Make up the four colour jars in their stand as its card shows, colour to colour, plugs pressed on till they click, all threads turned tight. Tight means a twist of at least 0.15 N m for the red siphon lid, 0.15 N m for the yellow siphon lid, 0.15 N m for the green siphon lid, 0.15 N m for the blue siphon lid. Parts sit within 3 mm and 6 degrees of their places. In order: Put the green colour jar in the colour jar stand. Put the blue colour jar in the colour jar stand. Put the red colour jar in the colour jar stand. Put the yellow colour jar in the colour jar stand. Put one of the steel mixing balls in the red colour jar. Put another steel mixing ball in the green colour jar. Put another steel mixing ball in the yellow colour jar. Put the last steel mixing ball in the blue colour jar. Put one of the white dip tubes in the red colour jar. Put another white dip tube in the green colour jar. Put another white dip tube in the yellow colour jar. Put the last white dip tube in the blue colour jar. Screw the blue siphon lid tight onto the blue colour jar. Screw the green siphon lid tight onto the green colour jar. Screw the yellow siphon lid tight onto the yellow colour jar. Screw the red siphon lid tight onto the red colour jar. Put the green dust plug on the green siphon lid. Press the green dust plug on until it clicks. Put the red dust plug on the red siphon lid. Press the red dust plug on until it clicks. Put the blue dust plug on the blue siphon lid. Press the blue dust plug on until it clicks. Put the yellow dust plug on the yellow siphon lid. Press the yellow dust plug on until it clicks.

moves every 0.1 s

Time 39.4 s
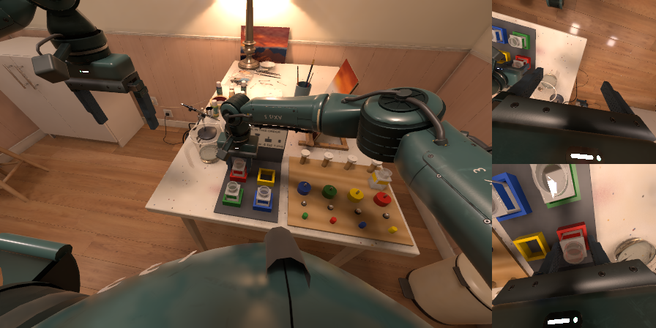C548 R492613351499600500401499516050e552537309 L436557335500600500401500514110e381524289

R500480500
R501476498
R503470491e511478499
R508466483500500500510e521471497
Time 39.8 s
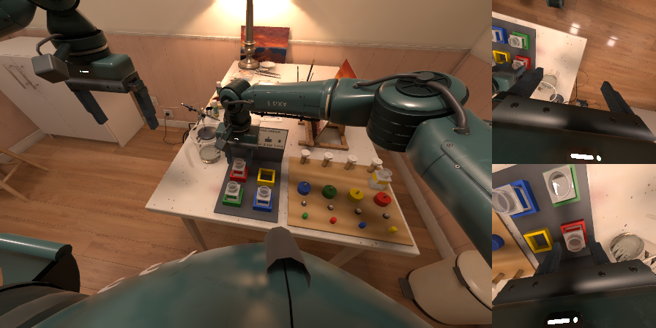C548 R493603350499600500401499516050e555531309 L436557335501600500401500514110e381524289

R520467477
R533471477500500500500
R542479480
R548486482
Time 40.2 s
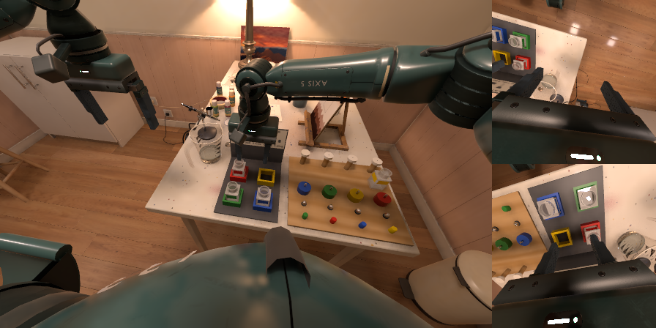C548 R505591341499600501401499516060e571520307 L436556335501600500401501514110e381524289

R551493485
R553497488
R553500490e545496479
R553502492e542497477
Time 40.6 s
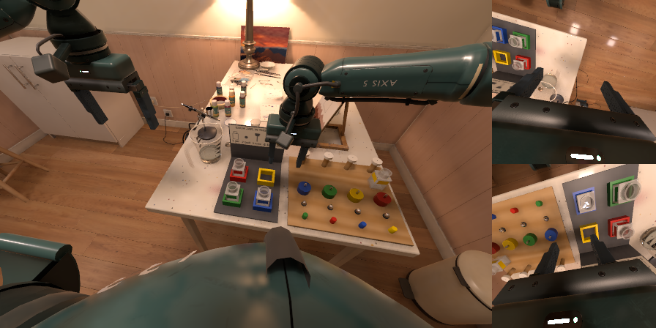C548 R526589336499600501401499516060e592518299 L436556335501600500401501514110e380524289

R553504494
R553506495
R553508496
R553508497500500499500
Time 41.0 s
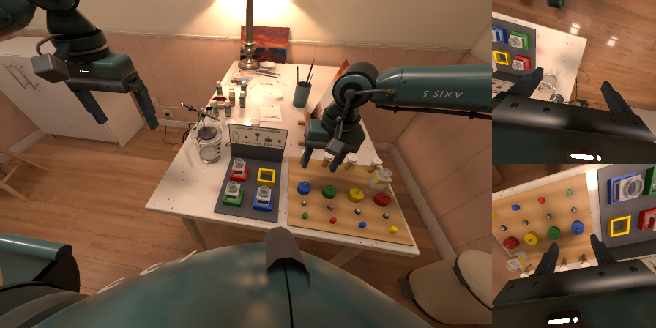C548 R549591334499600500401499516060e608520289 L436556335501600500401501514110e381524289

R552509498
R552509500e524506475
R553510502e521504475
R552509504
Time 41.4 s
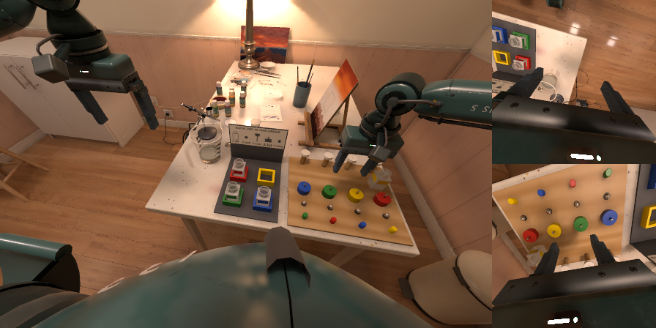C548 R571595335500600501401499516060e619522279 L436556335501600500401500514110e381524289

R551510506
R551511508
R549511511
R545509513
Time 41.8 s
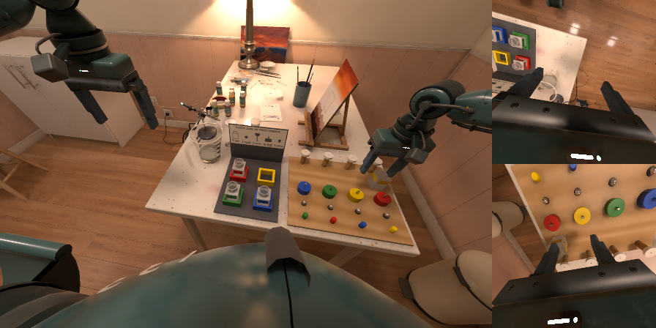C548 R592599338500600501401500516060e624526272 L436556335501600500401500514110e381524289

R534506513
R523504512
R511502507500499500500
hold
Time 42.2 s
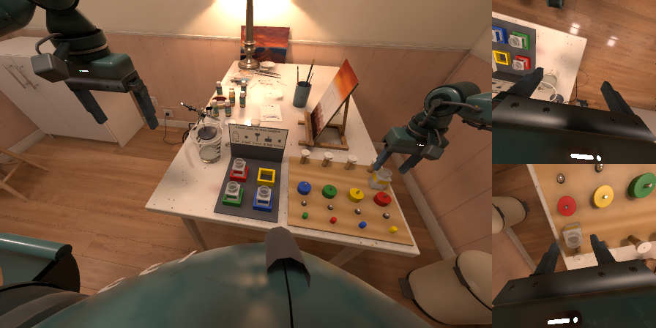C548 R602601343500600501401500516060e624528272 L436556335500600500401500514110e381524289

hold
R500500500
R500502501500501500489
R501510501
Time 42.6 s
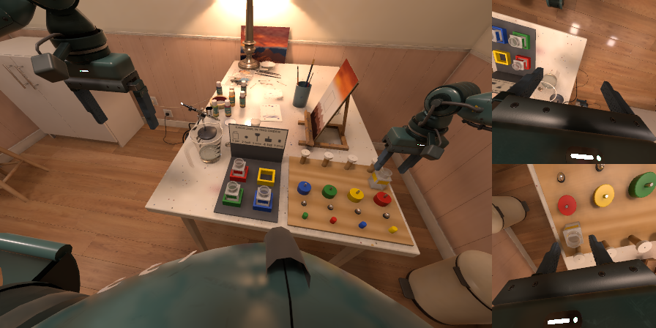C548 R602601343500600501401500516055e624528273 L436556335500600500401500514110e381524289

R501520501
R501527500
R500527500500500499500e497507506
R500519500
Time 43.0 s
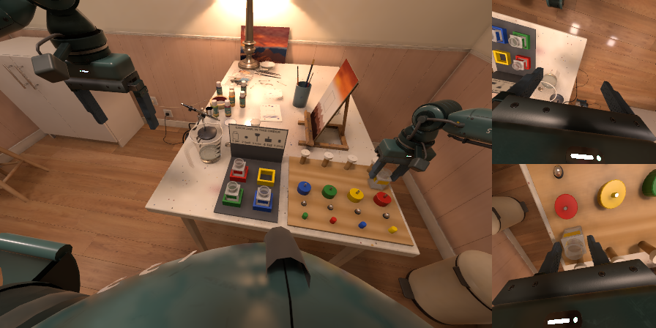C548 R603612343501600500401500516049e623532274 L436557335500600500401500514110e381524289

R499509501
hold
R500500500
R500499500500500500484
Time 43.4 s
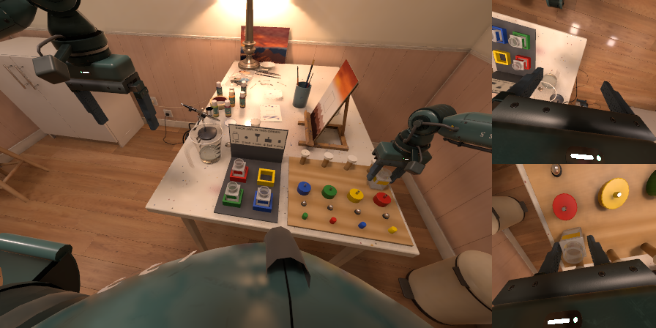C548 R603614344501600501401500516049e623533275 L436557335500600500401500514110e381524289

hold
R500500500
hold
R500499500
R500495500
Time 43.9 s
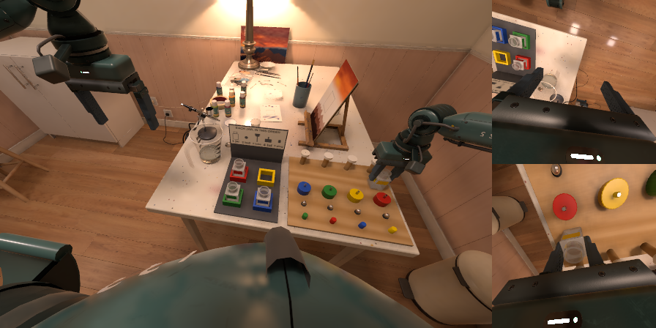C548 R603613344501600500401501516037e623533275 L436557335500600500401500514110e381524289

R499489500
R491481501
R480475501
R465476502
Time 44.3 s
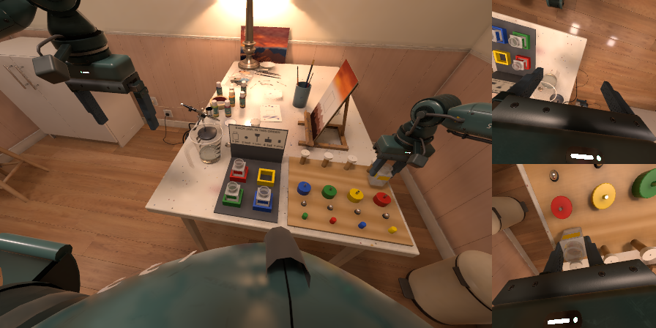C548 R600608344501600501401500516037e623530275 L436557335500600500401500514110e380524289

R454481503
R447487504e484488519
R446491504
R445494504
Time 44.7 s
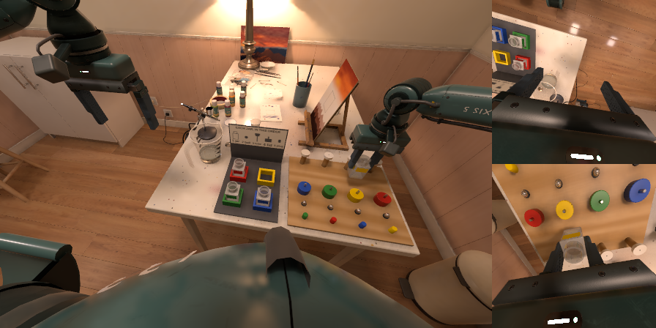C548 R581600345501600500401501516037e616525282 L436557335500600500401500514110e381524289

R445496503500500501500
R445499503
R445500504
R445502504e468499525
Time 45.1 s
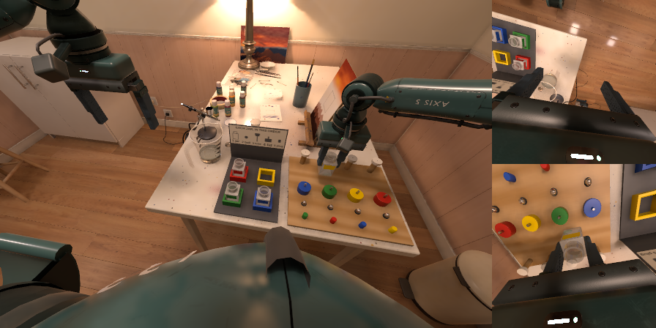C548 R558599345500600500401500516037e606525292 L436556335500600500401500514110e381524289

R445503504e465498524
R445505504
R446506504
R448508503
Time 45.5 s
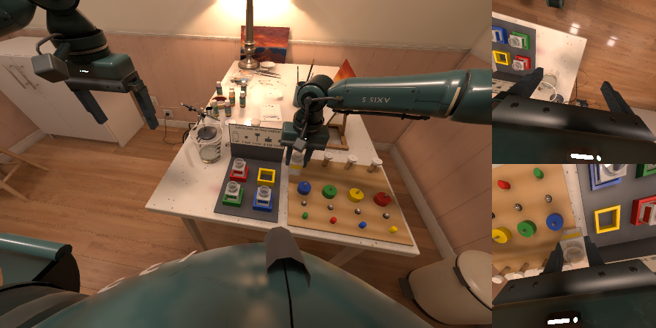C548 R532601347500600500401500516037e590525302 L436556335500600500401500514110e381524289

R451509503
R461510502
R473508502
R487505501
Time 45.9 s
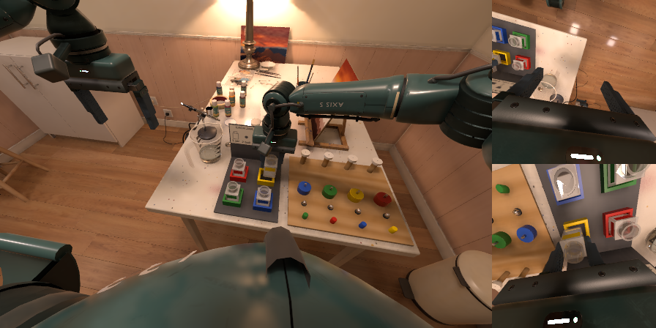C548 R517604347500600500401500516037e577529307 L436556335500600500401500514110e381524289

hold
R500500501500500501500
hold
hold
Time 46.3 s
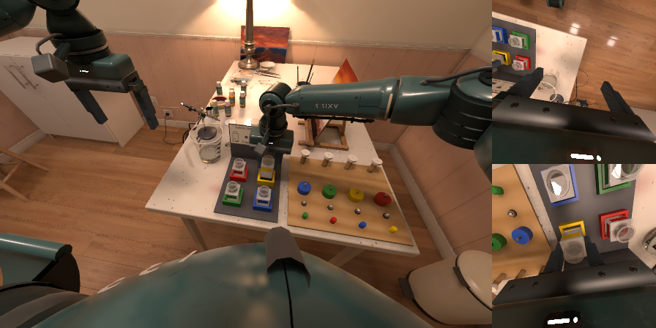C548 R514605347499600500401499516037e576529307 L436556335500600500401500514110e381524289

R501507500
R502514501
R501519501500499500500
R500518501
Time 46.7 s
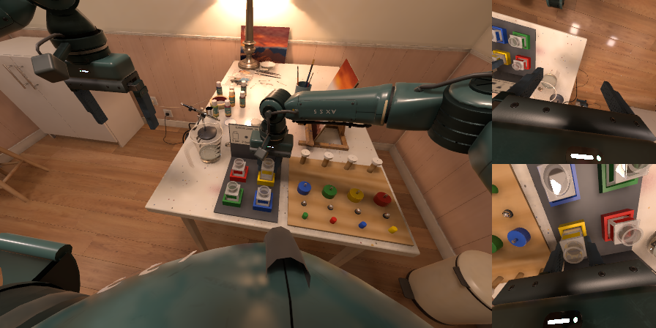C548 R515610348499600500401499516037e575532307 L436556335500600500401500514110e381524289

R500512500
R501506500500500500513
hold
hold
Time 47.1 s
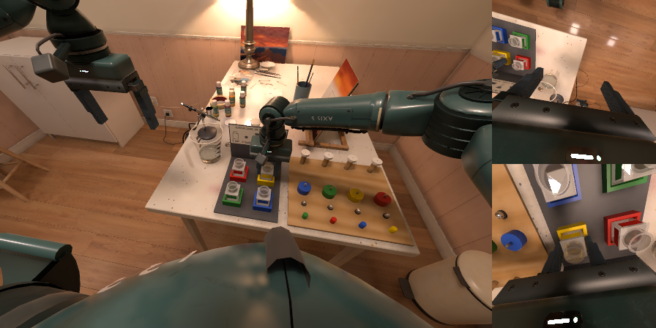C548 R515613348499600500401499515046e575534308 L436556335500600500401500514110e381524289

hold
R500499500
R500493500
R499486500
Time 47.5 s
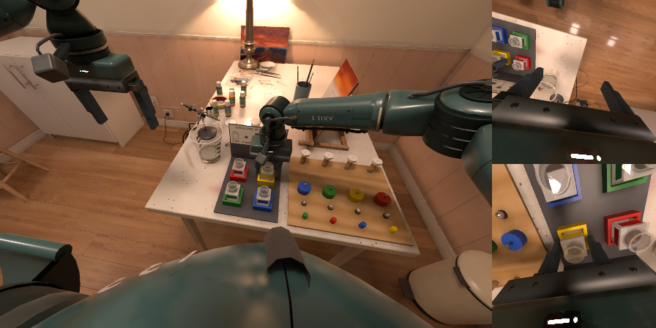C548 R515612348499600500401499515050e575534307 L436556335500600500401500514110e381524289

R499480500
R500477499
R501469496e504478497
R502462491500500499484e507475495
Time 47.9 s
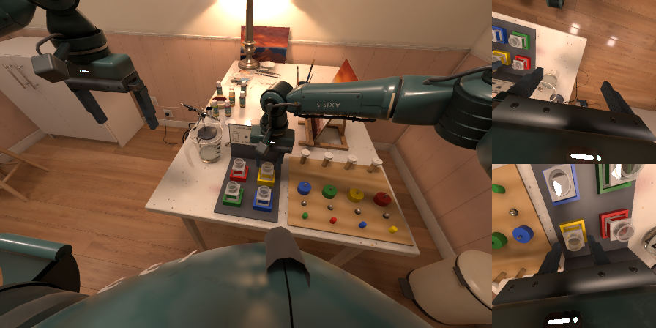C548 R515605347499600500401499515050e577528307 L436556335500600500401500514110e381524289

R504459486e512474492
R509464483e516477490
R515477481e522482488
R521494479e526492488
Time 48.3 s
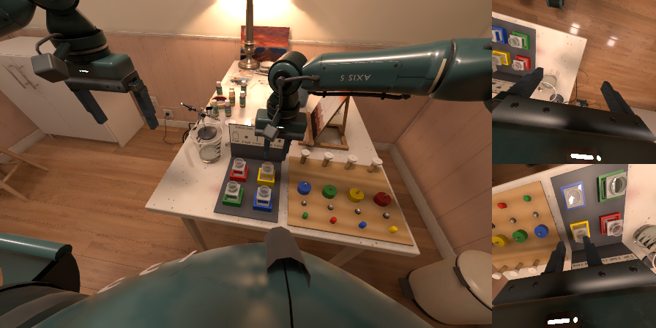C548 R519588341499600501401499515034e583518303 L436556335501600500401500514110e381524289

R527513479
R530527480500500499500
R529536482
R527539483
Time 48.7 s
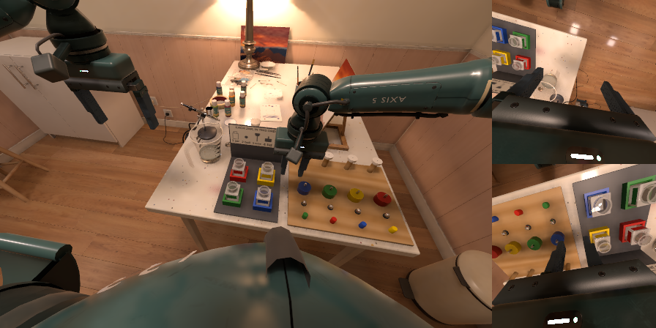C548 R529595333500600501401500515034e595521299 L436556335501600500401500514110e381524289

R526539485500501500500
R523536486
R519529489
R513519492
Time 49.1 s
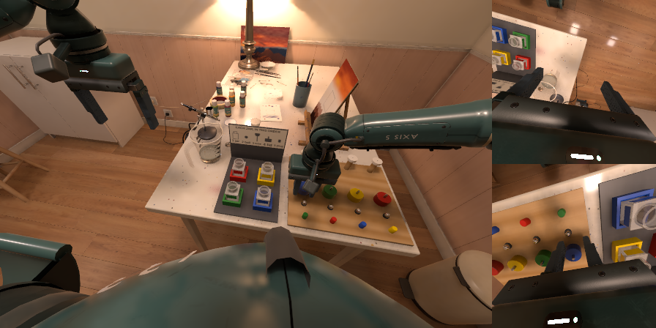C548 R539611327500600500401500516034e603528295 L436556335501600500401500514110e381524289

R507509495
R502503498
hold
hold
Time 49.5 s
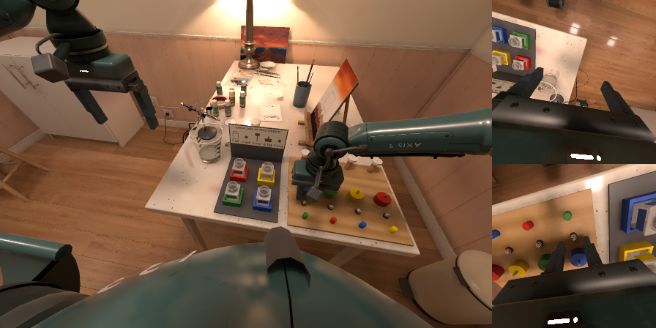C548 R542614325500600500401500516034e604529294 L436556335501600500401500514110e381524289

R500508499500500500489
R500516497
R500515497
R500508499
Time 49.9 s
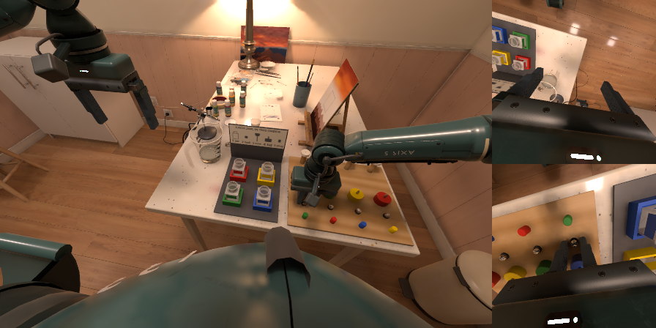C548 R542619325500600500401500516023e604532295 L436556335500600500401500514110e381524289

hold
hold
R499500500500500500486
Re498497501
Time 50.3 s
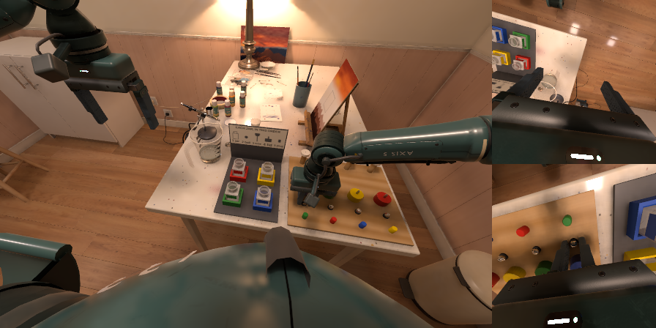C548 R542620325500600500401500516016e603532295 L436556335500600500401500514110e381524289

hold
hold
R500499500
R500495500500500500497
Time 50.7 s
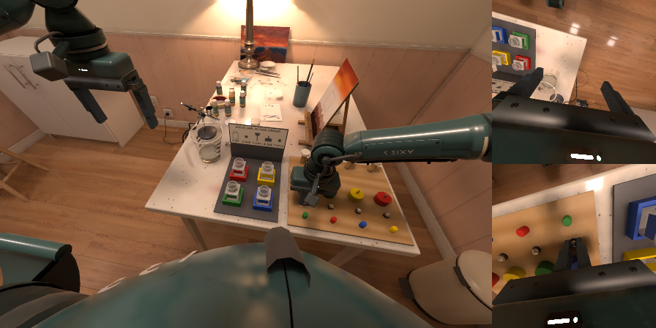C548 R542619325500600500401500516011e603531295 L436556335500600500401500514110e381524289

R499489500
R488481504
R475476509
R463474514
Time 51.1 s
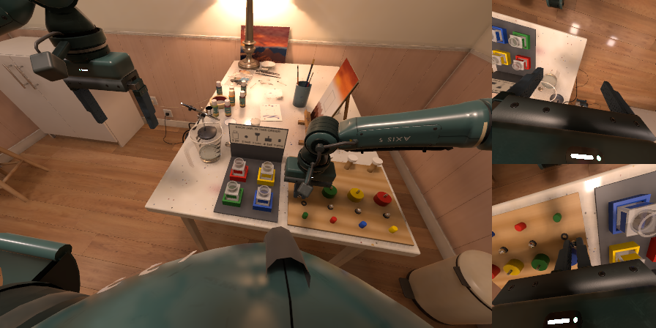C548 R535611327500600501401500516011e600528297 L436556335500600500401500514110e381524289

R456475518
R452478520
R450481522500499501500e454494519
R451484524
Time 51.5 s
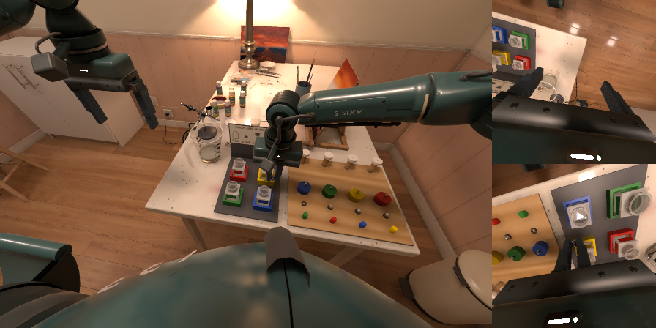C548 R515603335500600500401500516011e583525304 L436556335500600500401500514110e381524289

R451487526
R454492528
R458497530
R469502527
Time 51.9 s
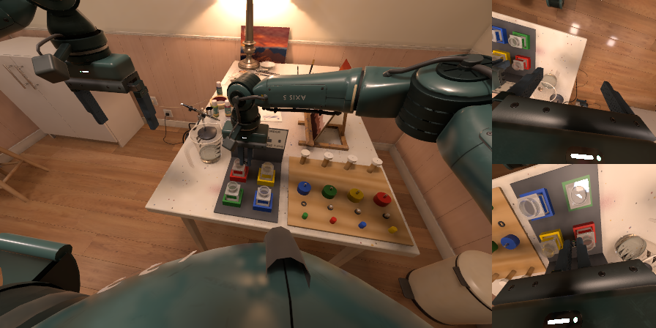C548 R496600347500600500401500515011e562528309 L436557335500600500401500514110e381524289

R481506521500500501500
R492505512
hold
hold
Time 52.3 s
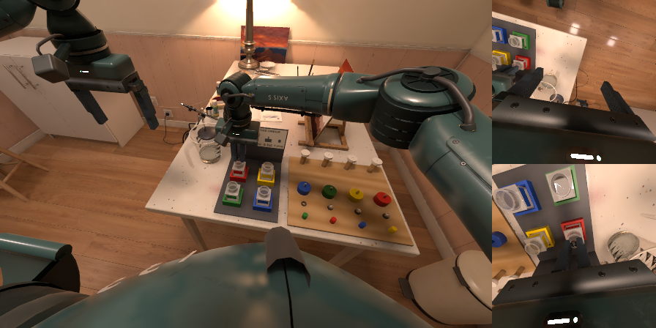C548 R493601351499600500401499515011e554531309 L436556335500600500401500514110e381524289

hold
R500504501
R500507502500500499509
R500507501
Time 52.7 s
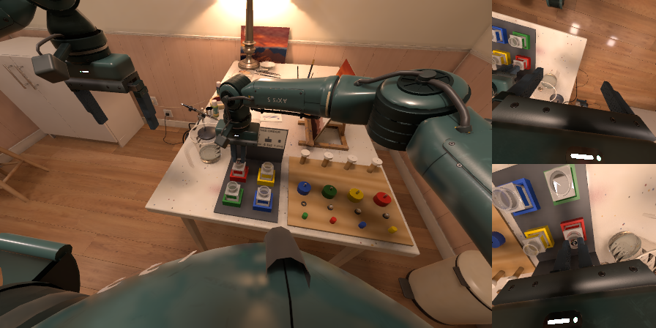C548 R492603351500600500401499515019e554532309 L436556335500600500401500514110e381524289

hold
R500500500
hold
R500495501
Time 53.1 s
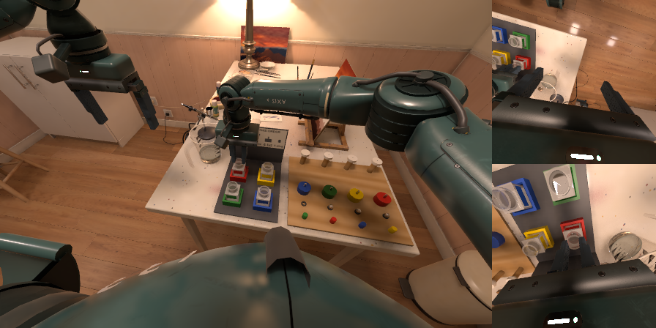C548 R492603351500600500401500515020e554532309 L436556335500600500401500514110e381524289

R502491499500500500514
R511489493
R523491486
R535496480
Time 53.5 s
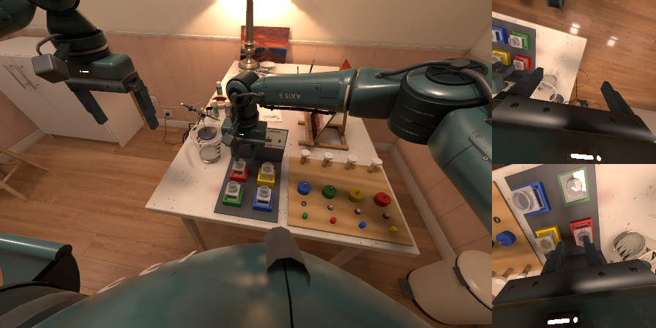C548 R497600348500600500401500515034e560529309 L436557335501600500401500514110e381524289

R542502476
R545506474500500500500e550490489
R546507474
R547508474
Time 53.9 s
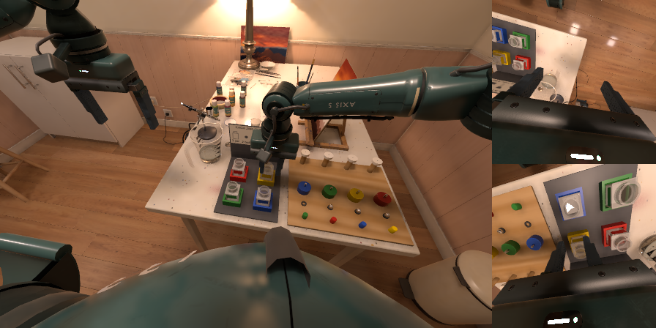C548 R518601337499600501401499515034e581525305 L436556335501600500401501514110e381524289

R547510475
R546511476
R546512477
R547513479500500499500
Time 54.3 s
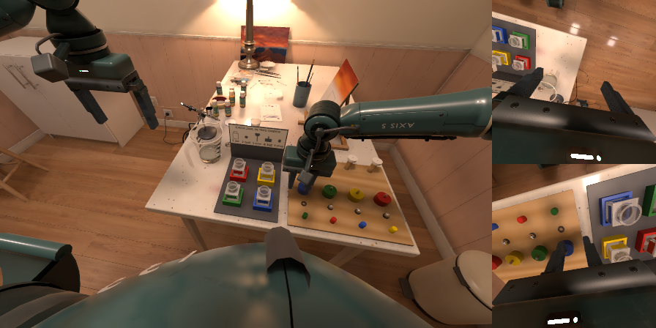C548 R535605329499600500401499515034e600525297 L436556335501600500401501514110e381524289

R547514480e537501472
R546515483e533503472
R543516487e529506473
R534515493e520506480
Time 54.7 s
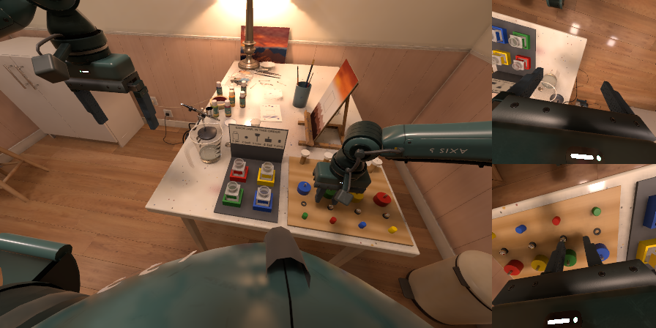C548 R556613322500600501401500515034e614527285 L436557335501600500401500514110e380524289

R524511498
R512505500
R504502500
hold
hold
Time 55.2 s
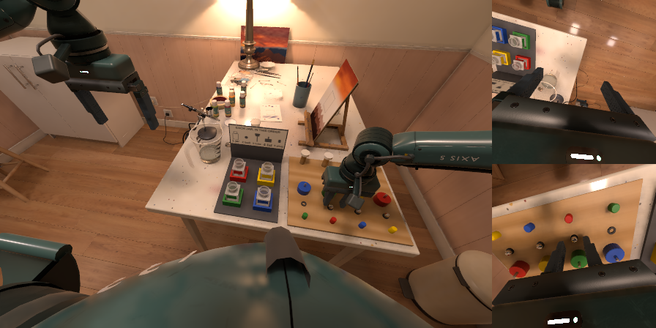C548 R561615321500600500401500515034e617529282 L436557335500600500401500514110e381524289

R500508501500501500489
R500516501
R500515500
R499507500
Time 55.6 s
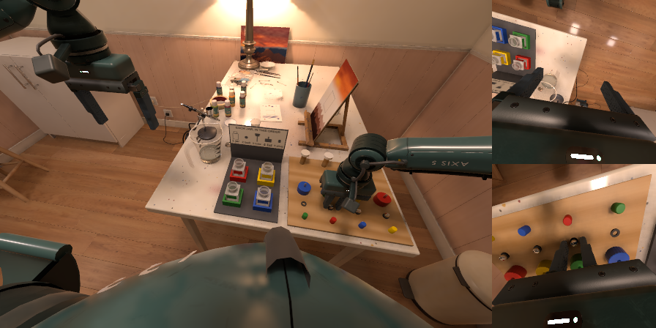C548 R561619322500600500401500516023e617531283 L436557335500600500401500514110e381524289

hold
hold
R500500500500500500486
hold
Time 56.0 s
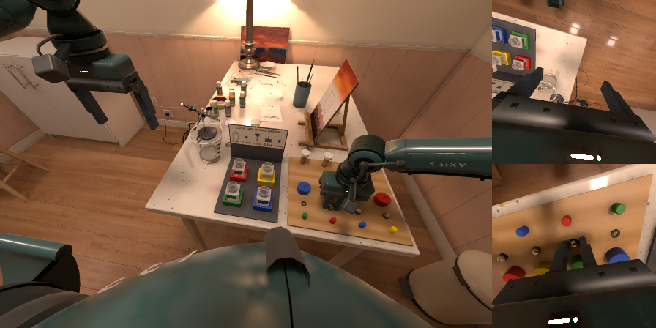C548 R560620322500600500401500516019e616531283 L436557335500600500401500514110e381524289

hold
hold
hold
R500495500500500500497
R499489500
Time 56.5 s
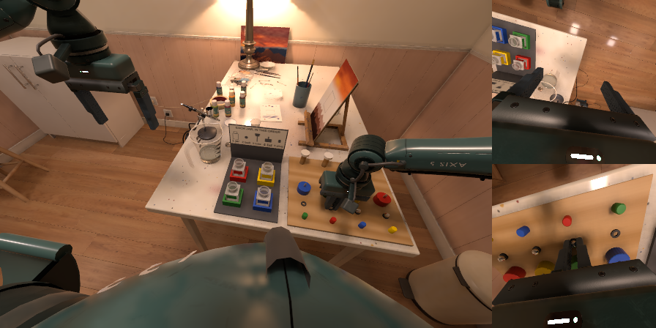C548 R560620322500600500401500516011e617531283 L436557335500600500401500514110e381524289

R491481501
R480476502
R467475504
R458477505
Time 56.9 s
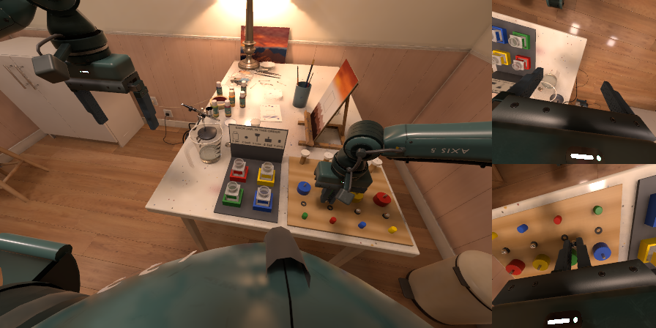C548 R553610322500600501401500516011e613527286 L436557335500600500401500514110e381524289

R452481506e468489527
R450484506e464489527
R449486506e461491526
R450488506
